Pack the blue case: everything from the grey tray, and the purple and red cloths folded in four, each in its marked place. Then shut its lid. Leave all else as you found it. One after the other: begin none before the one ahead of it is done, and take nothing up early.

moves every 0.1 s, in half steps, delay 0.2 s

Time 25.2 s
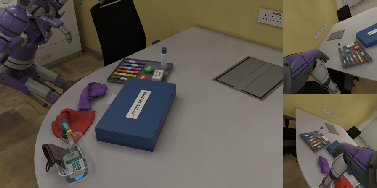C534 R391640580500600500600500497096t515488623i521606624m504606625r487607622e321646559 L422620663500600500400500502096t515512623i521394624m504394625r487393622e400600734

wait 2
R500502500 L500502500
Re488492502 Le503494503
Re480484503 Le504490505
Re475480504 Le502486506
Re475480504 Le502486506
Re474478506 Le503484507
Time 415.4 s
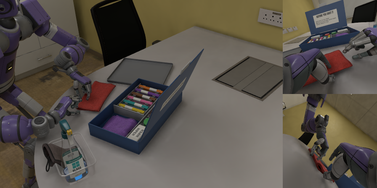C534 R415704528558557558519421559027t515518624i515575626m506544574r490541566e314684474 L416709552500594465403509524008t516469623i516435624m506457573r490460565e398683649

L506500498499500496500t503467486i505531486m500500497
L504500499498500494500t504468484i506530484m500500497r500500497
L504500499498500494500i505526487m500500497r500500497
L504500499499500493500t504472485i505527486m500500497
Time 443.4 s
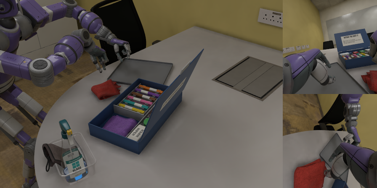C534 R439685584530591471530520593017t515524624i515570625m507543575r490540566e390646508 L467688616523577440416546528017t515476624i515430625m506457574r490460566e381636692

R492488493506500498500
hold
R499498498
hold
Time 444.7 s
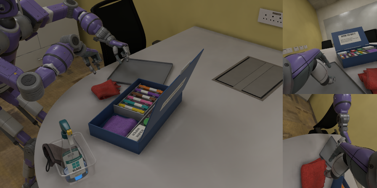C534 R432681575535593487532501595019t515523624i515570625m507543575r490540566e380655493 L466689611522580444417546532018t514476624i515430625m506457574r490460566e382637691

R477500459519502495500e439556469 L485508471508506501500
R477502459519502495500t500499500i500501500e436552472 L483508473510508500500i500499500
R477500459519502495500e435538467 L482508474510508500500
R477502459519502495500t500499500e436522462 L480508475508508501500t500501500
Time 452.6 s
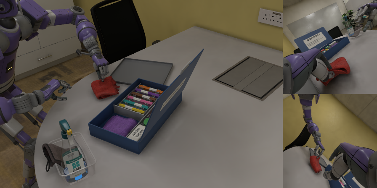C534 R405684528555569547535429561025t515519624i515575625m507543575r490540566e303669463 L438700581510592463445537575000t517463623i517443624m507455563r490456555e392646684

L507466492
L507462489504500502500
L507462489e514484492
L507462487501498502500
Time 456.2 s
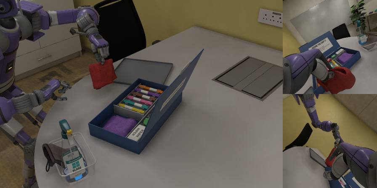C534 R405684528555569547535429561025t515519624i515575625m507543575r490540566e303669463 L444663558509595471433527569000t516463623i517443624m507455563r490456555e413637663

L504498489500498500500
L508498478499496498500
L515498465499496498500
L517498458499496498500
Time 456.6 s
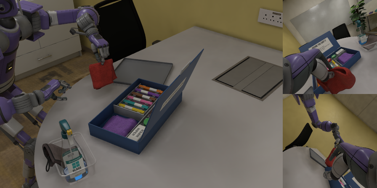C534 R404684528555569547535429561025t515519624i515575625m507543575r490540566e303669463 L444662558509595471433527569000t516463623i517443624m507455563r490456555e414638662

L519494454497494497500
L519494454497494497500
L519496454497494497500
L521496453497494497500
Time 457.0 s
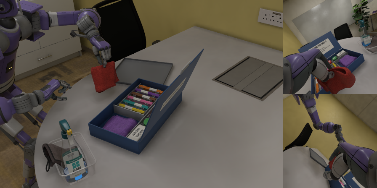C534 R405684528555569547535429561025t515519624i515575625m507543575r490540566e303669463 L448662549511595470431529566000t516463623i517443624m507455563r490456555e418639654

L521496453497494497500e515500452
L519496454496494495500e514496453
L519496454496494495500
L519496454497494497500
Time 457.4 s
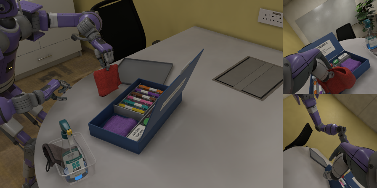C534 R405684528555569547535429561025t515519624i515575625m507543575r490540566e303669463 L452661539514594470429531563000t516463623i517443624m507455563r490456555e422639644

L520496451497494497500
L518496452497494497500
L519496454497492497500
L519496454497492497500
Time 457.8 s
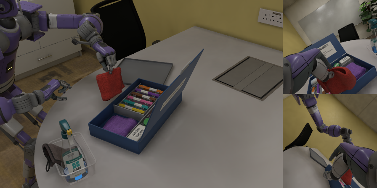C534 R405684528555569547535429561025t515519624i515575625m507543575r490540566e303669463 L457660530517593468427534559000t516463623i517443624m507455563r490456555e424639634

L521498453497494497500
L521500453498496494500
L521500453498496494500i502516494
L519502454497494497500e497498451
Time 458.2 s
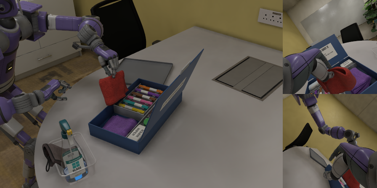C534 R405684528555569547535429561025t515519624i515575625m507543575r490540566e303669463 L461660520520593468425536555000t516463623i517443624m507455563r490456555e425639623

L519502454497494497500e495494453
L521504455496496495500t501484494
L521506455497496497500
L522508454497496497500
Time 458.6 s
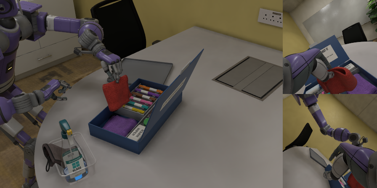C534 R405684528555569547535429561025t515519624i515575625m507543575r490540566e303669463 L466660510524592468424538552000t515463623i517443625m507455562r490456555e424639612

L521504453497496497500
L521508453497494497500
L522512457497494497500
L522520460497496497500
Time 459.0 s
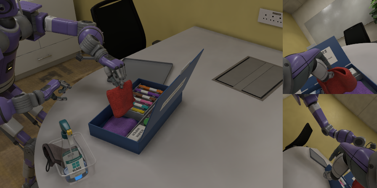C534 R405684528555569547535429561025t515519624i515575625m507543575r490540566e303669464 L470661500527591467423541549000t515463623i517443625m507455562r490456555e422639601

L521528465
L517534471
L514532479e487502472
L507524487e493496485
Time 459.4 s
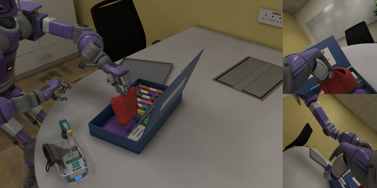C534 R405684528555569547535429561025t515519624i515575625m507543575r490540566e303669464 L475665492529590467422542547000t515463623i517443625m507455562r490456555e419640591

L503514495e498496494
L500510500e500496500
L497512503e504496505
L494516505e505500509
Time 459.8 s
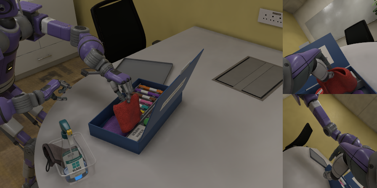C534 R405684528555569547535429561025t515519624i515575625m507543575r490540566e303669463 L477670488529590467422543546000t515463623i517443625m507455562r490456555e417640587

L492518506501500502500e503504507
L491516505
L491516505503500503500
L489514506503500503500
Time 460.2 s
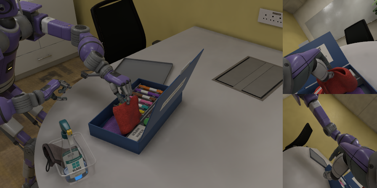C534 R405684528555569547535429561025t515519624i515575625m507543575r490540566e303669463 L476673489529590467422542546000t515463623i517443625m507455562r490456555e417640588

L488512507503500503500
L488512507503500503500
L492510506
L493508503501500502500
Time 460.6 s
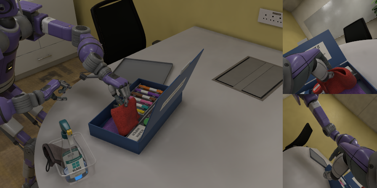C534 R405684528555569547535429561025t515519624i515575625m507543575r490540566e303669464 L473676490527591468422540547000t515463623i517443625m507455562r490456555e418642589

hold
hold
hold
hold
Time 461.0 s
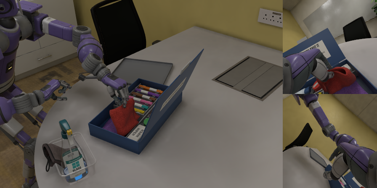C534 R405684528555569547535429561025t515519624i515575625m507543575r490540566e303669464 L472678491526591469421539547000t515463623i517443625m507455562r490456555e418642591

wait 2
L495502504500500503500
L492506506502500506500
L486512508503500507500
L485512510506500508500
L483514511506500508500
L483514511505500509500
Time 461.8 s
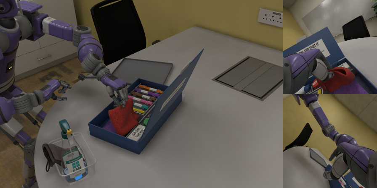C534 R405684528555569547535429561025t515519624i515575625m507543575r490540566e303669464 L470679492523593470420536548000t515463623i517443625m507455562r490456555e418643591

L482516512506500511500
L480514511506500511500
L482514509506500508500
L485516510506500511500i502516494
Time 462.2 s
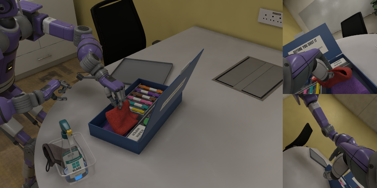C534 R405684528555569547535429561025t515519624i515575625m507543575r490540566e303669464 L466683495517595474418528549000t515463624i517444625m507455562r490456555e419643593

L486518508506500511500e501498504
L486520508506500511500e501496502
L486520508506500511500t502482494
L486520508507500512500
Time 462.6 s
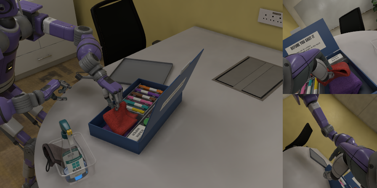C534 R405684528555569547535429561025t515519624i515575625m507543575r490540566e303669464 L463686497510597478416521550000t515464624i517444625m507455562r490456555e419644594

L488520510509500511500
L486520508508500509500i502516493
L488522507506500511500t502481493
L488522507507500512500
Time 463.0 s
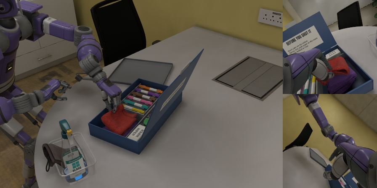C534 R405684528555569547535429561025t515519624i515575625m507543575r490540566e303669464 L460690499503598483415511551000t515464624i517445625m507455562r490456555e419644594

L488522507507500512500
L489522506507500512500
L491518505506500511500
L493512503503500507500
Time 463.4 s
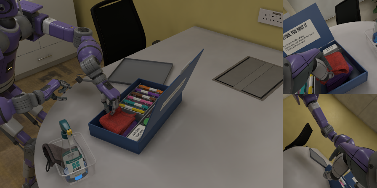C534 R405684528555569547535429561025t515519624i515575625m507543575r490540566e303669464 L457695501495599487414502551000t515464624i516445624m507455562r490456555e418645593

L497506503503500503500
hold
hold
L503500497t502481493
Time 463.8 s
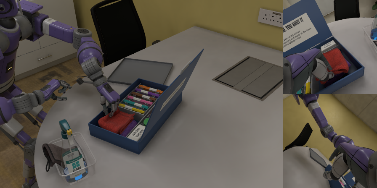C534 R405684528555569547535429561025t515519624i515575625m507543575r490540566e303669464 L455698502489599490414496551000t515464624i516445624m507455562r490456555e418646592

L505500496t502486495i502511496m500500502r500501503
L507498497t501499499i500498500m500501507r500501505
L507496497t500502500i499495501r500503507
L503490497499500498500t501508500i499489501m499501509r500501506
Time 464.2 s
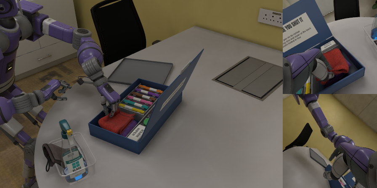C534 R405684528555569547535429561025t515519624i515575625m507543575r490540566e303669464 L456698501490599491414496551000t515464624i516445624m507455563r490457556e417646591

L499486498497500497500t501504500i499494501r500501505
L497478503497500497500t500508500i499491500m500501504r500501504
L495472507496500495500t500501500i500498500m500500502
L495470509497500493500t500505500i500495500
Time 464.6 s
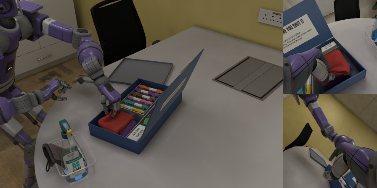C534 R405684528555569547535429561025t515519624i515575625m507543575r490540566e303669464 L456696501491599490414497551009t515470624i515436626m506457573r490459564e418645591

L494472512497500493500e513484526
L496472514497500493500
L496470514495500494500
L496472514496500495500
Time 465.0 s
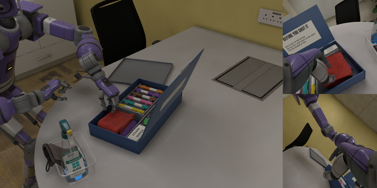C534 R404684528555569547535429561025t515519624i515575625m507543575r490540566e303669464 L455690502495599488414502551016t515475624i515432626m506456575r490460566e420643595

L497472515495500494500
L497472515497500493500
L497472515497500493500
L496476511496500495500
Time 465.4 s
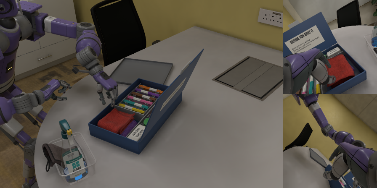C534 R405684528555569547535429561025t515519624i515575625m507543575r490540566e303669464 L455684505500599484414508551017t515476624i515431626m506456575r490460566e422641601

L498484510497500497500
L498492504
hold
hold
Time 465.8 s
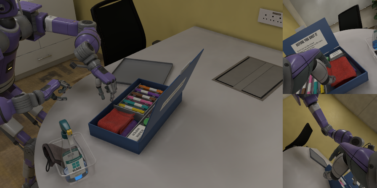C534 R405684528555569547535429561025t515519624i515575625m507543575r490540566e303669463 L454679508504598482415513550017t515476624i515431626m506456575r490460566e423640605

hold
L498500514499500498500t500501500i500499500
L495498532497502497500t500502500i500498500
L490496552496502495500t500503500i500497500
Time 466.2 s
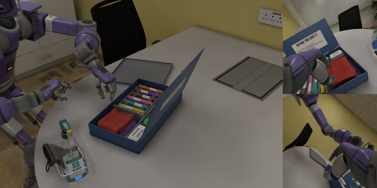C534 R405684528555569547535429561025t515519624i515575625m507543575r490540566e303669463 L454679508504598482415513551017t515476624i515431626m506456575r490460566e423640605

L487496564497502493500t500502500e509498572
L487496570495502491500t500504500i499496500
L488496571495502494500t500502500i499498500
L486496572495502494500t500504500i500496500
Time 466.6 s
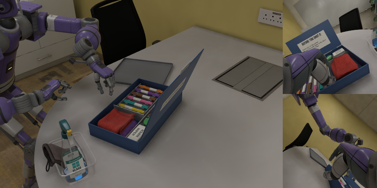C534 R405684528555569547535429561025t515519624i515575625m507543575r490540566e303669463 L452678519509597479416519551021t515478624i515428626m506456575r490460566e425640616

L487496570497502493500t500502500i500499500
L487496570497502493500t500505500i500496500
R502498499500502500500 L487496570495502494500t500502500i500499500e484498579
R512490498502506496500 L488498571495502494500t500504500i500496500
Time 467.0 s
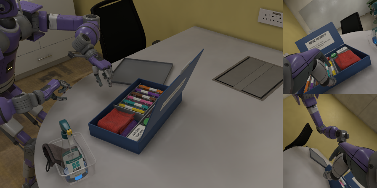C534 R405684528555569547535429561025t515519624i515575625m507543575r490540566e303669463 L449677534514596475418525552027t515482624i515424626m506456575r490460566e424642633

R523478497507510492500 L489500573497502493500t500501500i500498500
R535464492512514486500 L491500572497502493500t500504500i500496500
R545452489513520482500 L493500572495502494500t500502500i500498500
R550448486513524482500 L495502571495500494500t500503500i500497500
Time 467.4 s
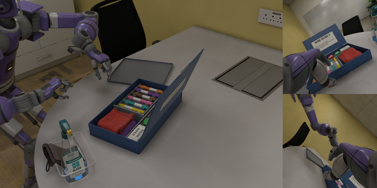C534 R408681527560565547535426557025t515519624i515575625m507543575r490540566e303670464 L447677549519594472420532552031t515485624i515421626m506456575r490460566e419642649

R550446483513524482500 L496502572494500492500e454490577
R548448480515526483500 L496502572495500491500t501503500i500498500
R547448478515528483500 L498502574495500491500i500498500
R545450477515528483500 L495504573494500492500t500502500
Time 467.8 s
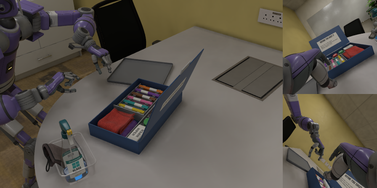C534 R419670524575552542533417544025t515519624i515575625m507543575r490540566e307674466 L446677564524592468423538550036t515488624i515418626m506456575r490460566e411642665

R543452473514526486500 L495504571494500492500t500502500i500498500
R542454472514528489500 L495502571494500492500
R539456469515530490500 L497502569497500493500t500502500i500498500
R538458467515530493500 L496502559498500494500
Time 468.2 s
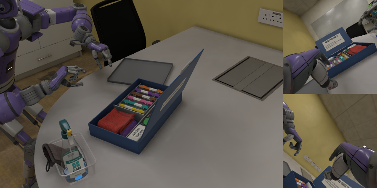C534 R429659518587539531531409528025t515519624i515575625m507543575r490540566e313675466 L445677579530588464425545549039t515491624i515416626m506456575r490460566e398640680

R537464466515530496500 L498502542496500495500
R537468466514530499500 L499502521
R533472468514530499500
R531476468515530503500
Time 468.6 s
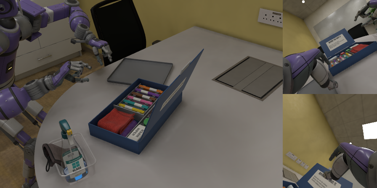C534 R437650511593533515532406511025t515519624i515575625m507543575r490540566e320669462 L445677590534586462427549547042t515492624i515414626m506456575r490460566e386636689

R527482470513530507500e541490500
R526486474512530511500e542488502
R524492478511528514500e543492506
R520498484512526518500e546496509
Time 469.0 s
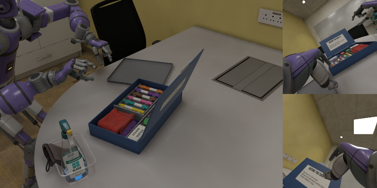C534 R443645504594535498535407494025t515519624i515575625m507543575r490540566e329668463 L445677590534586462427549547042t515492624i515414626m506456575r490460566e385636690

R516506487512524521500e546496509
R512508493509522524500e547494511
R510512500506520526500e548488512
R505514506504516527500e545490515
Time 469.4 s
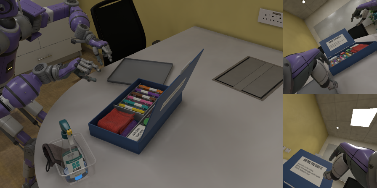C534 R447646500586548485545413479025t515519624i515575625m507543575r490540566e338667464 L445677590534586462427549547042t515492624i515414626m506456575r490460566e385636690

R500514510504514530500e545490515
R496516514502512532500e545488515
R493516516499510531500
R491514515498506527500
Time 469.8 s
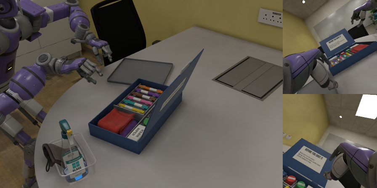C534 R447650501572566478559425471025t515519624i515575625m507543575r490540566e347665467 L445677590534586462427549547042t515492624i515414626m506456575r490460566e385636690

R492510512498504520500
R495504507499502511500
hold
R500500500
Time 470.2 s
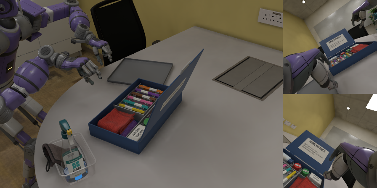C534 R445653504559576474570435469025t515519624i515575625m507543575r490540566e354663470 L445677590534586462427549547042t515492624i515414626m506456575r490460566e385636690

hold
R500498500 L500498500
R500488500e502518519 L501490502e498494501
R500472500e501532540 L501472502e496486501
R500458500e501528553 L500456500e493476501
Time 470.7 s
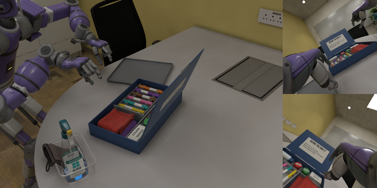C534 R445653504558577474570436469025t515519624i515575625m507543575r490540566e355662470 L445677590534586462427549547042t515492624i515414626m506456575r490460566e385636690

R500446500499502498500e505514555 L500448500e493470501
R500444500e508504555 L502444499500500497500e493470501
R500450500e506496549 L500448500e494470499
R500454500e502492547 L500452500500500500500e494472499
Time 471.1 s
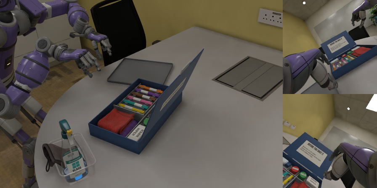C534 R445643504559576474570436469025t515519624i515575625m507543575r490540566e356667480 L445667590534586462427550547042t515492624i515414626m506456575r490460566e384631690

R500460500500500500500e499492550 L500458500e494476499
R500472500e491496553 L500472500e493482498
Re492510550 Le493500498
R500502500
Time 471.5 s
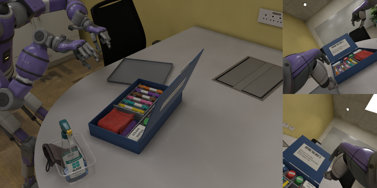C534 R445633504559577474570436469025t515519624i515575625m507543575r490540566e357665490 L445658590534586462427550547042t515492624i515414626m506456575r490460566e382625690

L500504500
R502498499500500500500 L500498500500500500500
L500498500
R500498500
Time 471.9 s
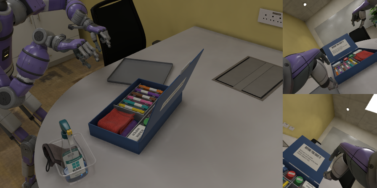C534 R445633504559577474570436469025t515519624i515575625m507543575r490540566e356667496 L445658590534586462427550547042t515492624i515414626m506456575r490460566e382625690

B507502500
B520505500
B536509500
B549513500
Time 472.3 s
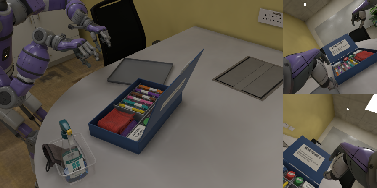C534 R446632504559577474570436469025t515519624i515575625m507543575r490540566e357667496 L446657590534586462428550547042t515492624i515414626m506456575r490460566e382625690

B556515500
B557516500
B552514501
B544512501
